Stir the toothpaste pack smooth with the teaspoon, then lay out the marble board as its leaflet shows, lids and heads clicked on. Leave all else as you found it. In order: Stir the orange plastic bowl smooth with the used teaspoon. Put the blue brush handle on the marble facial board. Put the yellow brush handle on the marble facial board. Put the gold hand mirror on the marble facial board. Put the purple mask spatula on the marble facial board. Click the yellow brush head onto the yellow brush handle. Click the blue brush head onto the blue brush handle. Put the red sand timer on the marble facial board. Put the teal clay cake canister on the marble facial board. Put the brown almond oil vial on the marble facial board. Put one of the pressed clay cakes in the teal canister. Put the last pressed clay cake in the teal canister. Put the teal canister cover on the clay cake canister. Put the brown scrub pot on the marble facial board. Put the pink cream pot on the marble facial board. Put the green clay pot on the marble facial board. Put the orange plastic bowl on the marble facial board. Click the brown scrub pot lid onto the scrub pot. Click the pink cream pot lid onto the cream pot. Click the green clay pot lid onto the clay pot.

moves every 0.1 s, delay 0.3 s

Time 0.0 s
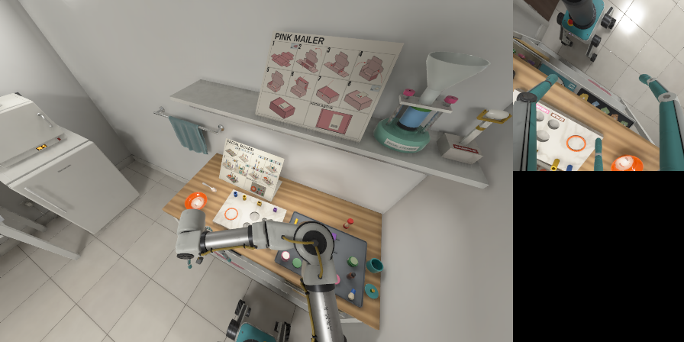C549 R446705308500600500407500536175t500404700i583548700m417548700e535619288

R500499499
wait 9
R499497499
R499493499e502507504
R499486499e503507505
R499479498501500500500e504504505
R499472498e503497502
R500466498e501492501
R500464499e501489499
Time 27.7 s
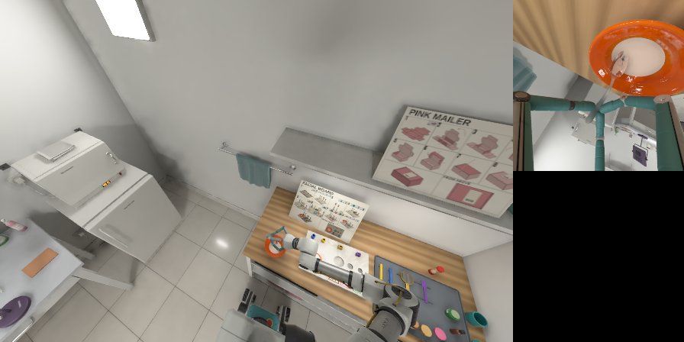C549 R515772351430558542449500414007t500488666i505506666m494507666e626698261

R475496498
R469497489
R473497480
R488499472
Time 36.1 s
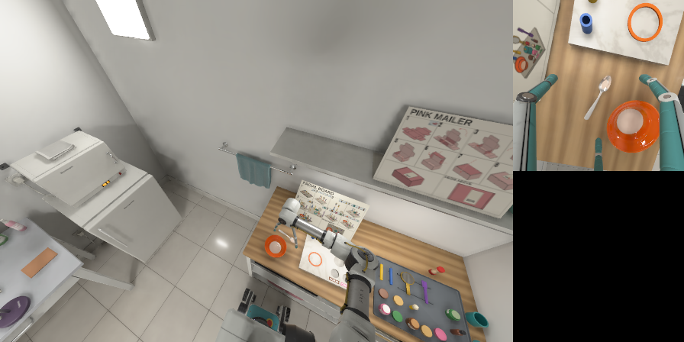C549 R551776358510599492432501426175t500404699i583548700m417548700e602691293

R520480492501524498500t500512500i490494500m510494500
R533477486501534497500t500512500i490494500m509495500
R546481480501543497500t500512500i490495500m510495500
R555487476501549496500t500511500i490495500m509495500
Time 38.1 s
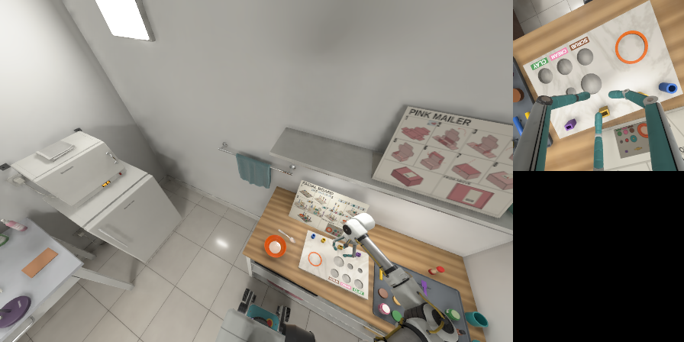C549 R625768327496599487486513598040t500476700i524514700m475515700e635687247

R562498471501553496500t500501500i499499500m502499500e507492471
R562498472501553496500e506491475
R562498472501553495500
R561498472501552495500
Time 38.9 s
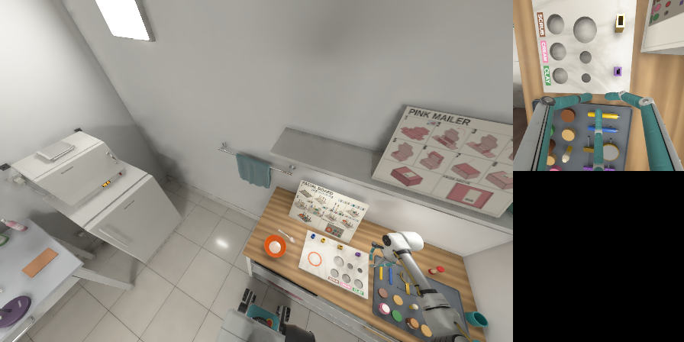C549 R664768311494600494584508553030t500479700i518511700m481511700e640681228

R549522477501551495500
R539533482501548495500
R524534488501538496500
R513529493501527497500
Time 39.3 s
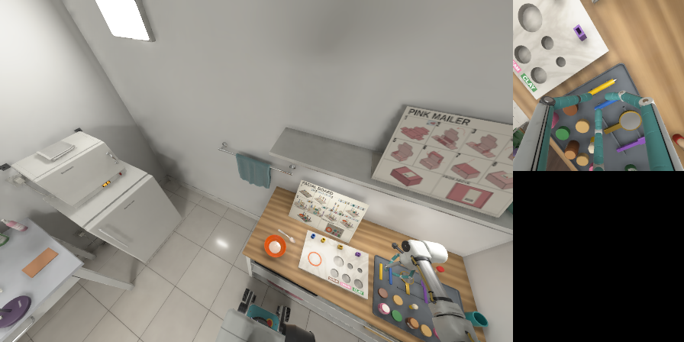C549 R684770303496600498600504499030t500479700i518511700m481511700e641681225

R505517496500515498500
hold
R498502499
hold
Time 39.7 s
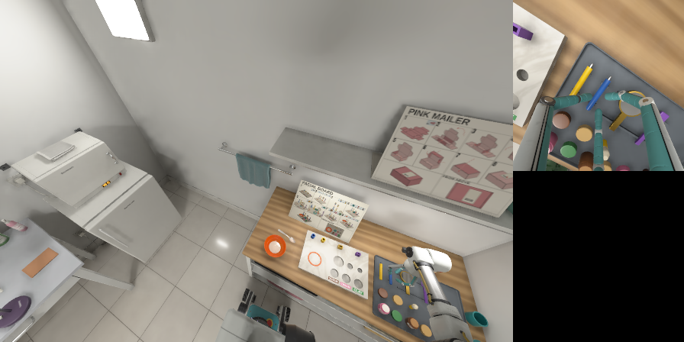C549 R692781299499600500591501459030t500479700i518511700m481511700e639685226

hold
hold
hold
hold
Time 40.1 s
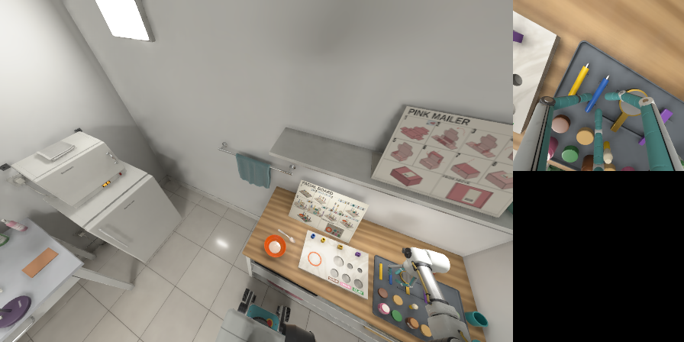C549 R692782299500600499590500456030t500479700i518511700m481511700e639686227

hold
R498497499
hold
hold
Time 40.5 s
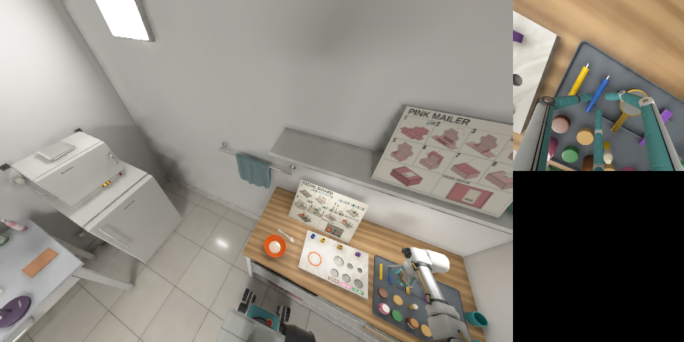C549 R692782299500600499590500456030t500479700i518511700m481511700e639686227

hold
hold
R498503501501501499500
R498508501e499503507
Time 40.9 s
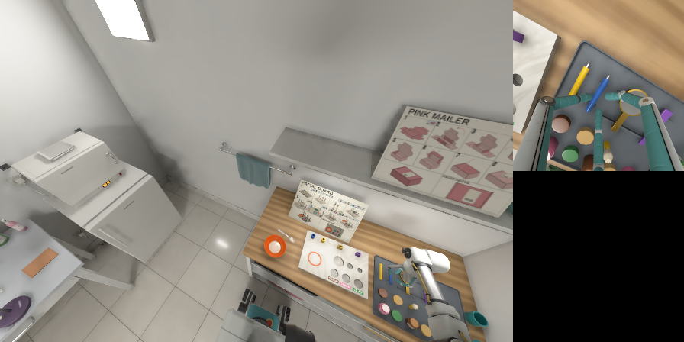C549 R692782299500600499590500456030t500479700i518511700m481511700e639686227

R498514501
R498515501
R498512500
R498508500
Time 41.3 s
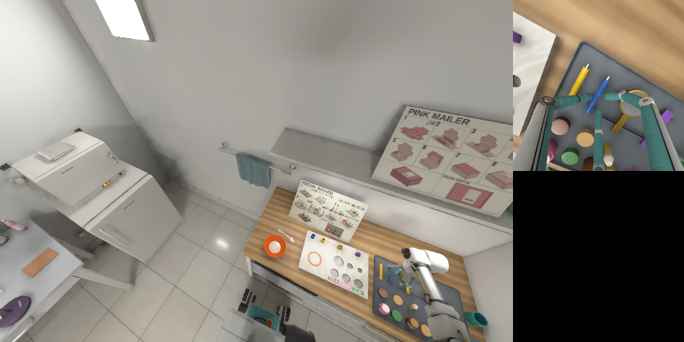C549 R692784300500600500589500455030t500479700i518511700m481511700e639686227

R499503499
hold
hold
Rt500503500i497498500m503498500
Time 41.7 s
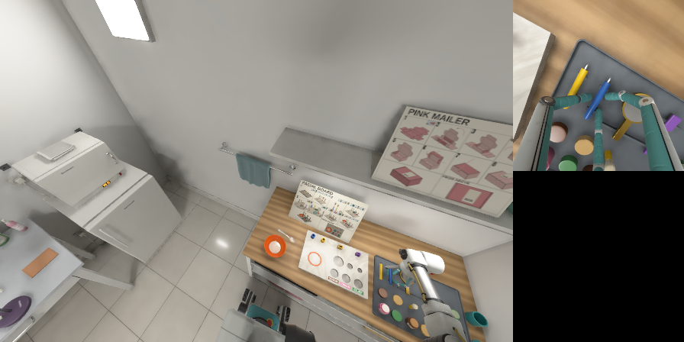C549 R692788300500600500589500455030t500479700i518511700m481511700e638688228

Rt500505500i495497500m505497500
Rt500505500
Rt500505500i495497500m505497500
Rt500501500i499499500m505497500
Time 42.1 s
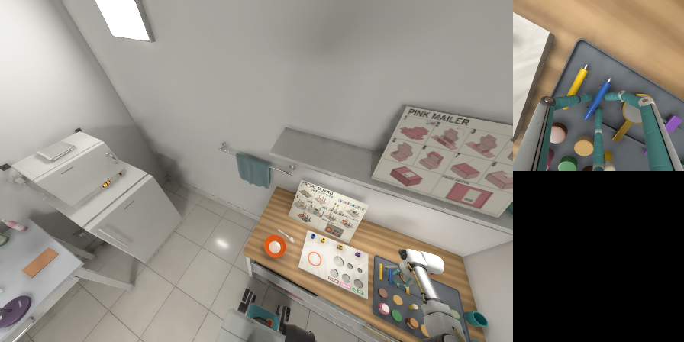C549 R692789300500600500589500455026t500481700i517510700m483510700e638688228

Rm505497500
Rm506496499
Rm507496499
Rm506496499
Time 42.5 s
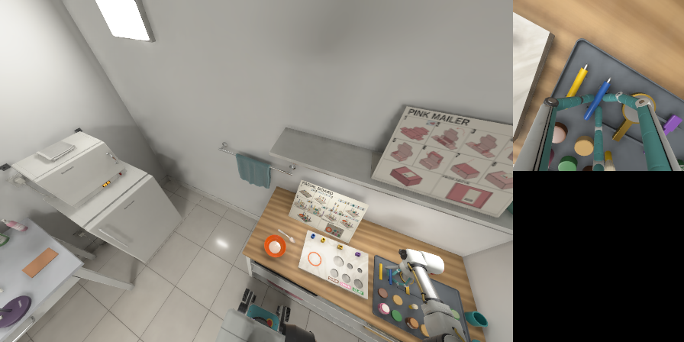C549 R692788300500600500589500455019t500483700i514508700m486508700e638688228

Rm506496499
Rm507495499
hold
Rm507495498
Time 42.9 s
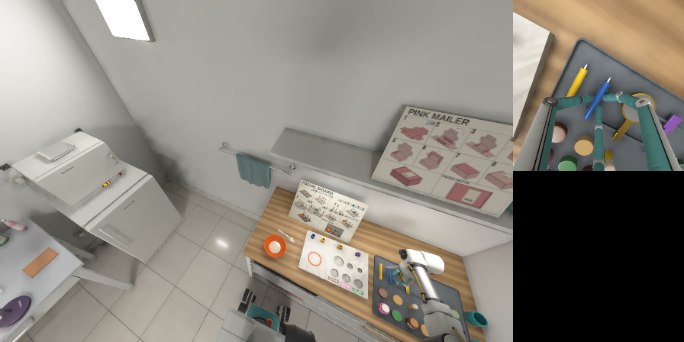C549 R692788300500600500589500455018t500483700i514508700m489507701e639688229

Rm508494498
Rt500509497i490494496m512492494
Rt500516494i481489492m520487490
Rt500521492i476486489m525483486
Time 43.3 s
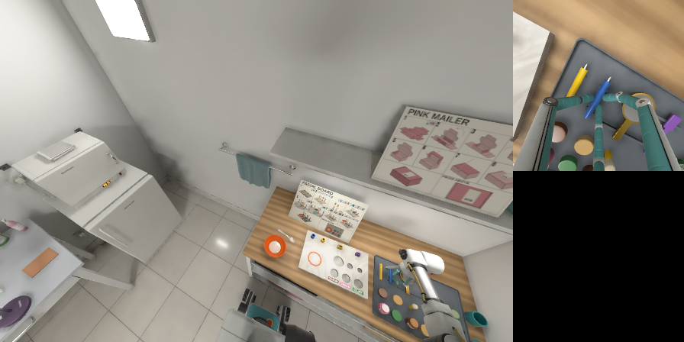C549 R693788300500600500589500455017t500483700i514508700m491507701e639688229

hold
hold
Rm520483489
Re497509503
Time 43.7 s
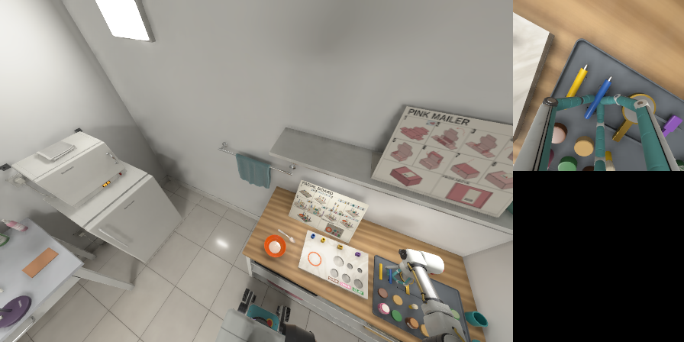C549 R692789300500600500589500455007t500485699i506506697m498506698e638688228

Re495516503
Re492523503
Re491526504
R498498499e489527505
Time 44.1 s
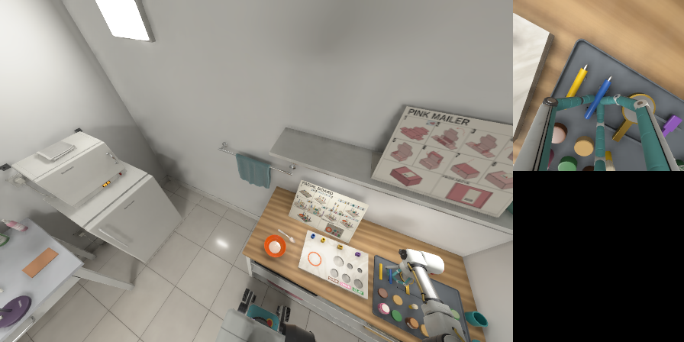C549 R692788300500600500589500455007t500485699i506506697m498506699e638688228

Re488528507
Re487529509
Re486529511
Re485529513
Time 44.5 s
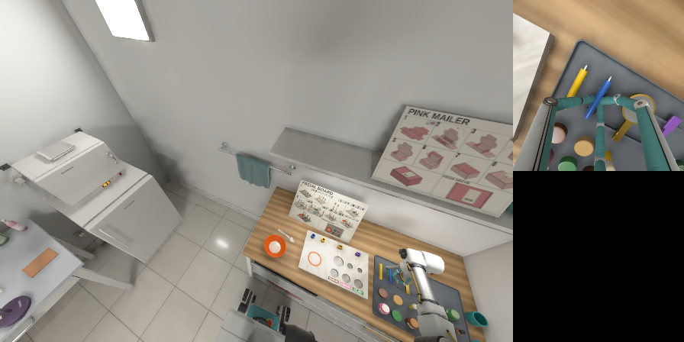C549 R692788300500600500589500455007t500485699i506506697m498506699e636695228

Re484528515
Re483527517
Re482526520
Re484521519
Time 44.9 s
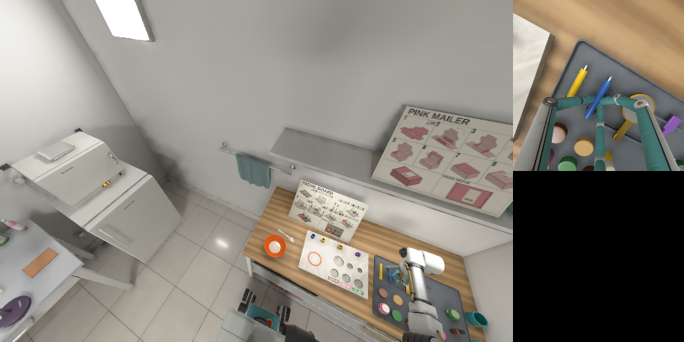C549 R692788300500600501589500455007t500485699i506506697m498506699e632703229

hold
hold
hold
hold
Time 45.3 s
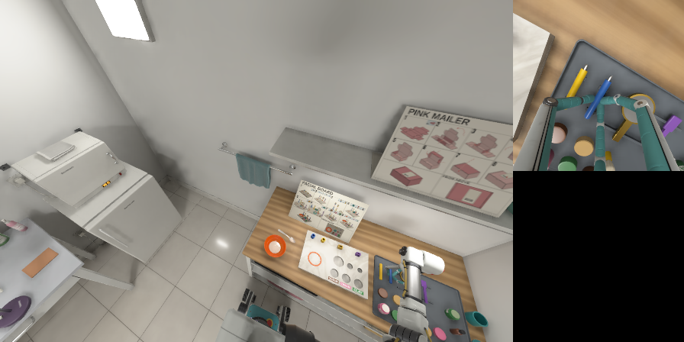C549 R692788300500600501589500455007t500485699i506506697m498506698e627712233

hold
R498491499501499500500
R497483500502498500500
R491467501508493498500
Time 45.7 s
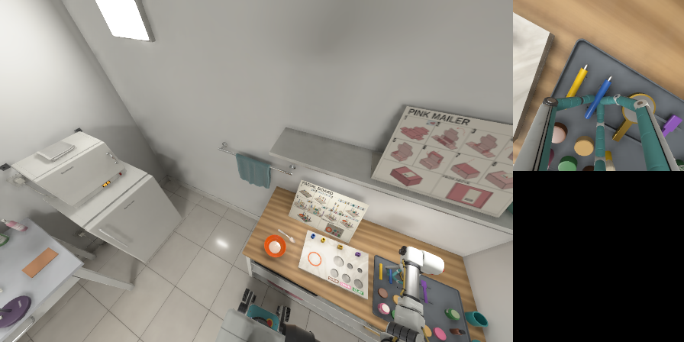C549 R692788300500600500589500455007t500485699i506506697m498506698e625713235

R484455503514487497500
R474447507521482496500
R464447511524480497500
R453458518525479498500
